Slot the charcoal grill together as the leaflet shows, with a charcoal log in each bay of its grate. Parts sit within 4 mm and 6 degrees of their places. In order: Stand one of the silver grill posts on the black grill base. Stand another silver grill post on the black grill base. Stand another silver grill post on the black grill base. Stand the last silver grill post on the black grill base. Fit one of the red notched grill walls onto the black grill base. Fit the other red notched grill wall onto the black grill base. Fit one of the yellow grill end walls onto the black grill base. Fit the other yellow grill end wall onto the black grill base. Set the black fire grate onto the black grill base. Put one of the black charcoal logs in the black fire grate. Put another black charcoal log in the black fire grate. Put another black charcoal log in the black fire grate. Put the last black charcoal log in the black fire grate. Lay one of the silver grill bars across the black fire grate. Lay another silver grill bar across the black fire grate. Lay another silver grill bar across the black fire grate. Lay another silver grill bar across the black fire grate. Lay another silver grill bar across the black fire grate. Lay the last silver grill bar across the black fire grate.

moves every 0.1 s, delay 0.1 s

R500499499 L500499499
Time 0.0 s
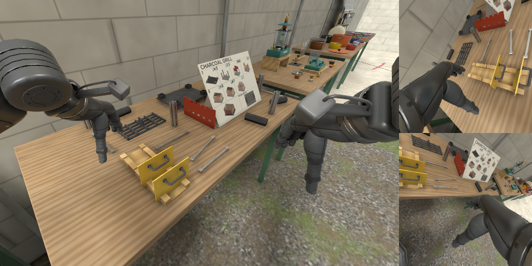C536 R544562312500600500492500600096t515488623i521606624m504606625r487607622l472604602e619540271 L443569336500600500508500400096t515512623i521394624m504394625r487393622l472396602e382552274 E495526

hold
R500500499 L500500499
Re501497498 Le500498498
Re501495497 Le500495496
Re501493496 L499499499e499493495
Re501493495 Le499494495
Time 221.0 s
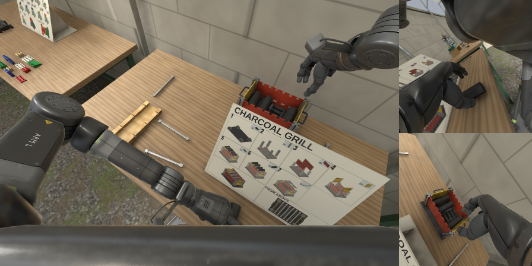C558 R571588345500600500509500600040t515519624i524575626m506574625r490540566l478539560e628538267 L514651263540589481419545538067t515494625i524412625m506413626r490460566l479461560e414580310 E500558

hold
hold
R498499499
R497499500 L498500500
R497499500
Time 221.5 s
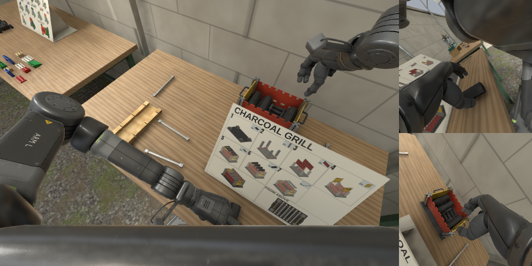C558 R572588345500600500509500600040t515519624i524575626m506574625r490540566l478539560e628538267 L514651263540589481419545538067t515494625i524412625m506413626r490460566l479461560e414580310 E500558

hold
hold
L500502499t500497500i500503500m500503500
L502506498t500495500i500505500m500505500
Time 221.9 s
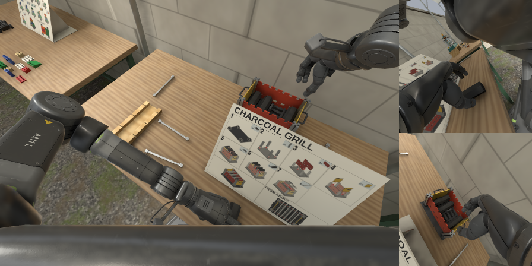C558 R571588346500600500509500600040t515519624i524575626m506574625r490540566l478539560e627538268 L514651263540589481419545538066t515494625i524412625m506413626r490460566l479461560e414580310 E500558

L505513497501500500500t500495500
L507519496t500496500i500505500m500505500
L507521495t500496500i500505500m500505500
L506518495500499500500t500496500i500505500m500506500
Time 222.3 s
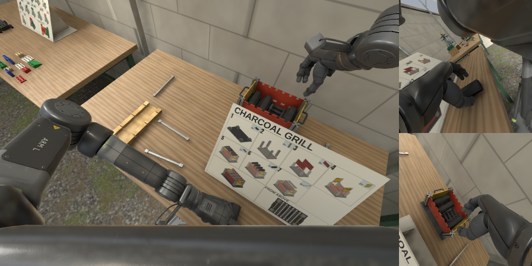C558 R571588346500600500509500600040t515519624i524575626m506574625r490540566l478539560e627538268 L516657262540590481419544539055t515489625i524418625m506419626r490460566l479461560e416584309 E500558

L504512497t500496500i500505500m500506500
L502506498t500496500i500505500m500506500
Lt500496500i500505500m500506500
Lt500496500i500505500m500506500
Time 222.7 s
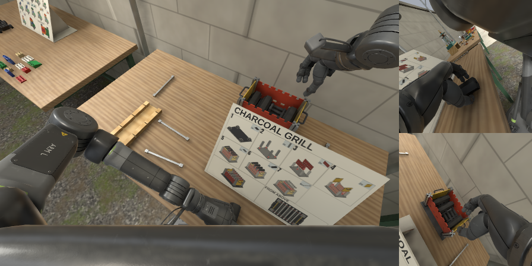C558 R571588346500600500509500600040t515519624i524575626m506574625r490540566l478539560e627538268 L518662261540590482419544538044t515484625i524424625m506426626r490460566l479461560e418589307 E500558

Lt500496500i500505500m500506500
Lt500495500i500505500m500506500
Lt500495500i500505500m500500499
Lt500495500i500505500
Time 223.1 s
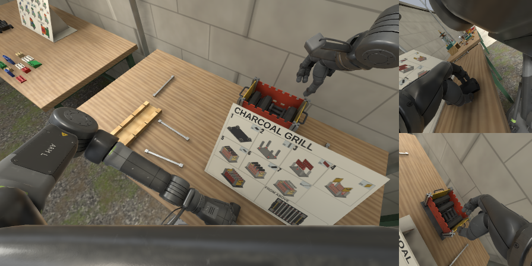C558 R571588346500600500509500600040t515519624i524575626m506574625r490540566l478539560e627538268 L518662261540590482419544538033t515479625i524431625m506432626r490460566l479461560e418589307 E500558

Lt500501500i500505500
Lt500496499i499502499m500504499
Lt501489497i499505498m500507498r500499498l500500498
Lt501481496i498507498m500509498r500500497
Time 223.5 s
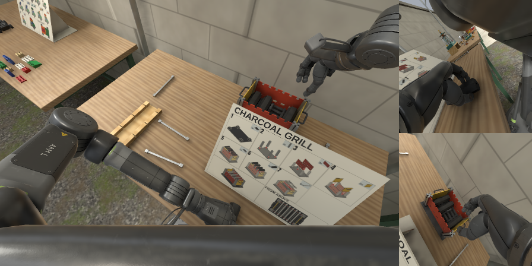C558 R571588346500600500509500600040t515519624i524575626m506574625r490540566l478539560e627538268 L518662261540590482419544538031t515479625i524433625m506432625r490460566l479461560e418589307 E500558

Lt501481496i499508498m500508498l501500497
Lr500500497
Lt501483496m499509497r500500497l501499497
hold
L499497500r500500497l500500498
